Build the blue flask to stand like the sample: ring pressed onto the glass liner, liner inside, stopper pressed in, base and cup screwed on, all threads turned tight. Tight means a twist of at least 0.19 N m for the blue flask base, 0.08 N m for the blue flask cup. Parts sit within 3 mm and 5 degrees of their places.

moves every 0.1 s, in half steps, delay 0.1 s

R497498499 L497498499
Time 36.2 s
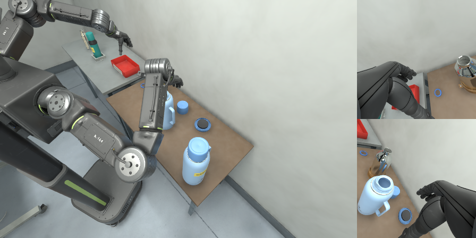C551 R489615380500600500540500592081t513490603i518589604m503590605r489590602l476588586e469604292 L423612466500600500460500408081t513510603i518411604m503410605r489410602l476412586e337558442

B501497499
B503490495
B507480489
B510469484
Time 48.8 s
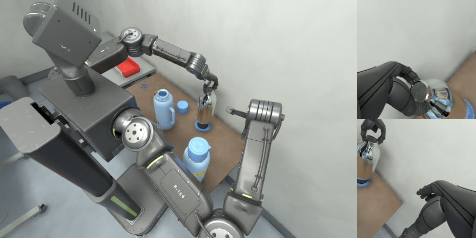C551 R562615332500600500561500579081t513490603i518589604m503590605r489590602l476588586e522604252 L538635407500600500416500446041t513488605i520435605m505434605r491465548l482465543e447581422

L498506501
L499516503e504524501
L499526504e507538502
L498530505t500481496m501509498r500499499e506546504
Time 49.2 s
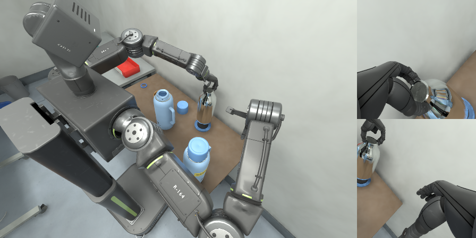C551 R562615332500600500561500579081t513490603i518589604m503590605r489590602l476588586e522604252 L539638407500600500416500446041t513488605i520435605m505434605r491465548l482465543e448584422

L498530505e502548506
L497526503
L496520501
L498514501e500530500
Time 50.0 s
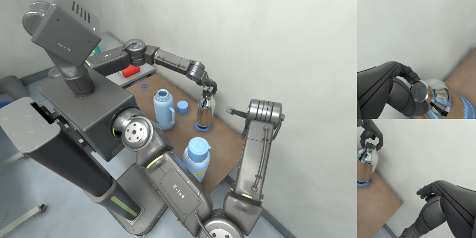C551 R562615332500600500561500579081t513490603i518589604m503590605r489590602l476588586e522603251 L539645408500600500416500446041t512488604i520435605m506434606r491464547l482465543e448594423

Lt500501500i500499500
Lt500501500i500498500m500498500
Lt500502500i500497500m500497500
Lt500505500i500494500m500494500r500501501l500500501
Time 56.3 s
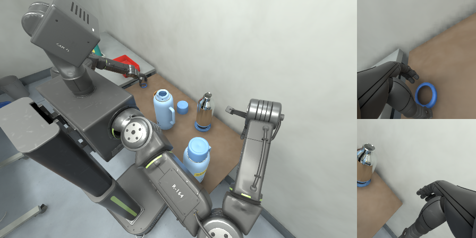C551 R562615332500600500561500579081t513490603i518589604m503590605r489590602l476588586e522604252 L425708509500600500462500408061t512497605i520424605m505424605r492466555l482467550e373618446

hold
hold
Lt500498500i500503500m500503500
Lt500496500i500505500m500505500
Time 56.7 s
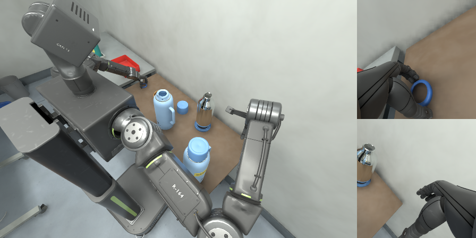C551 R562615332500600500561500579081t513490603i518589604m503590605r489590602l476588586e522604251 L425712509500600500462500408060t512497605i520424605m505424605r492466555l482467550e375620445

Lm500505500
Lt500496500i500504500m500504500
Lt500498500i500501500m500501500
Li500501500m500501500r500500499l500500499
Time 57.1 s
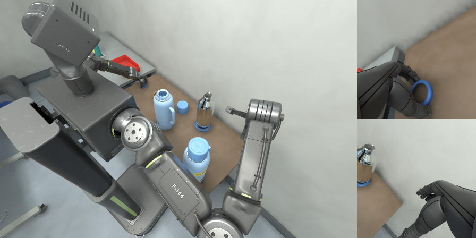C551 R562615332500600500561500579081t513490603i518589604m503590605r489590602l476588586e522604251 L425712509500600500462500408052t513493605i520429605m505429605r492466555l482467550e375620445

Lt500498500i500501500m500501500
Ll500500498
Li500501500r500500499
Lm500502500
Li500501500
Lt500498500i500502500
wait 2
Lm500501500
Lt500499500
Ll501500501
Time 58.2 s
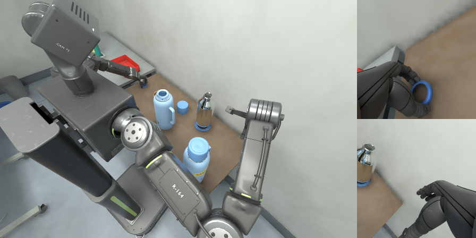C551 R562615332500600500561500579081t513490603i518589604m503590605r489590602l476588586e522604251 L425712509500600500462500408047t513491605i520431605m505431605r492466553l482467548e375620445

Lr500500501
L500494500i500499500m500499500
L499472498i500501500m500501500
L504442494500502500500
L517412481500506500500i500501500m500501500
L533394467500508500500
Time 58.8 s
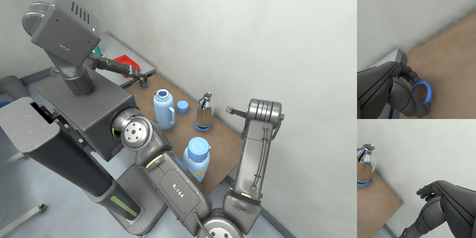C551 R562615332500600500561500579081t513490603i518589604m503590605r489590602l476588586e522604252 L426706508500600500461500408047t513491605i520432605m505432605r492466554l482467549e373618446

L551392452500512500500e468444505
L564398439500512500500e480450505
L575410429498514501500e493462505
L582418425497514499500e505466507
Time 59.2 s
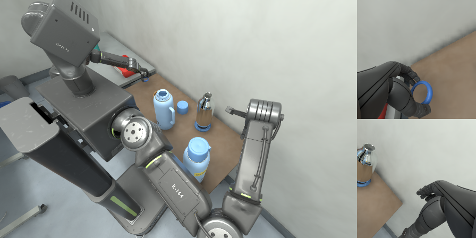C551 R562614332500600500561500579081t513490603i518589604m503590605r489590602l476588586e522604251 L435688500500600501455501411047t513491605i520432605m505432605r492466554l482467549e367609446

L587424421497516499500
L588428418500518500500
L589432416500518500500
L589436416500518500500
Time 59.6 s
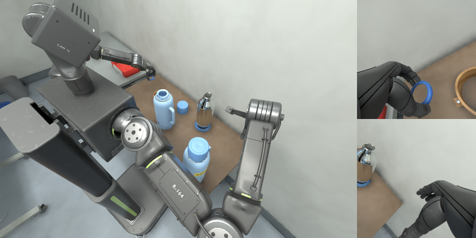C551 R562615332500600500561500579081t513490603i518589604m503590605r489590602l476588586e522604252 L450675487500600501447500415047t513491605i520432605m505432605r492466554l482467549e368604448

L589440416497518499500e551482512
L591442415497518499500e562478512
L591442415500518500500
L593444414500518500500
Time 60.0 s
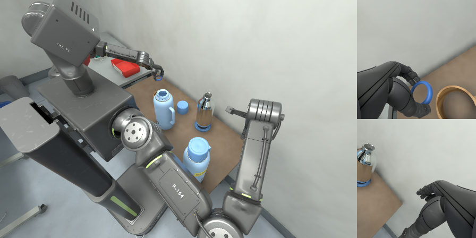C551 R562615332500600500561500579081t513490603i518589604m503590605r489590602l476588586e522604252 L468664471500600500438500422047t513491605i520432605m505432605r492466554l482467549e379600450

L593446414500518500500
L593446414499520498500e585478502
L590448413500520500500
L590448413500520500500
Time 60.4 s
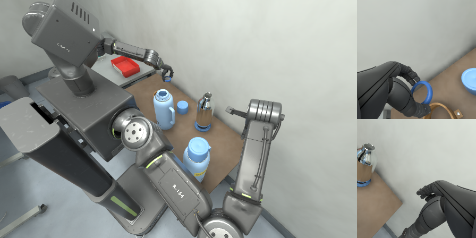C551 R562615332500600500561500579081t513490603i518589604m503590605r489590602l476588586e522604252 L482656458500600501430500428047t513491605i520432605m505432605r492466554l482467549e389598451

L592450412500518500500
L592452412499518498500e595478481
L593452414499518498500e595474475
Re500496500 L593452414499516498500
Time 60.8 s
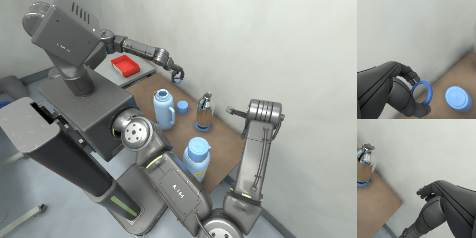C551 R562615332500600500561500579081t513490603i518589604m503590605r489590602l476588586e522604252 L501646441500600501422500438047t513491605i520432605m505432605r492466554l482467549e409592448

L592454412499516498500
L594454412499516498500
L592458412499516498500
L592458412500514500500
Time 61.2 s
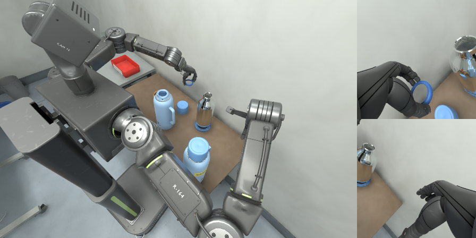C551 R562615332500600500561500579081t513490603i518589604m503590605r489590602l476588586e522603251 L515640428500600500417500444047t513491605i520432605m505432605r492466554l482467549e422589443

L594460412500514500500i500499500m500499500
L591466411499512498500
L582480420499510498500
L565496437499508498500i500501500m500501500
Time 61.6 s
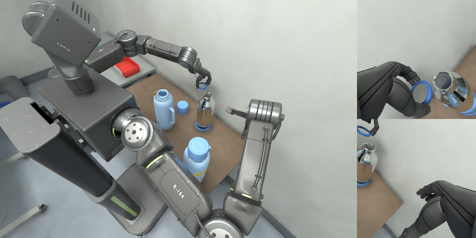C551 R562615332500600500561500579081t513490603i518589604m503590605r489590602l476588586e522603251 L534633411499600500412499452048t513491605i520431605m505431605r492466554l482467549e442587429

L539502461e540500456
Le518498479
hold
L496498501501500497500
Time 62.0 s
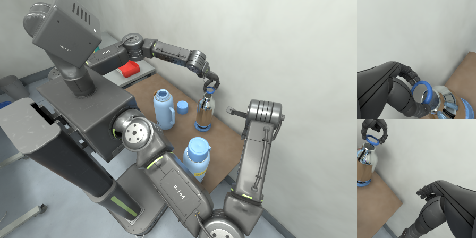C551 R562615332500600500561500579081t513490603i518589604m503590605r489590602l476588586e522604252 L539633406500600500411499454047t513491605i520431605m505431605r492466554l482467549e447587424

L496500501i500499500m500499500
hold
L496502499
L492514496i500501500m500501500
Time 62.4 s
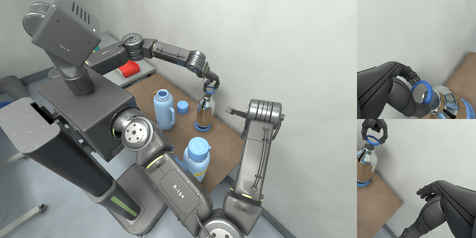C551 R562615332500600500561500579081t513490603i518589604m503590605r489590602l476588586e522604251 L539634407500600500411500454048t513491605i520430605m505430605r492466554l482467549e447588424

L489530493
L490542495
L492542496
L495528498
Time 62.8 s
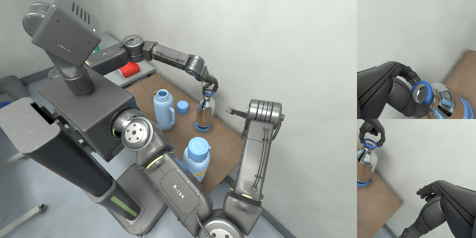C551 R562615332500600500561500579081t513490603i518589604m503590605r489590602l476588586e522604251 L538640406500600500411500454047t513491605i520431605m505431605r492466554l482467549e447591425

Li500499500m500499500
Li500501500m500501500
Li500499500m500499500
hold
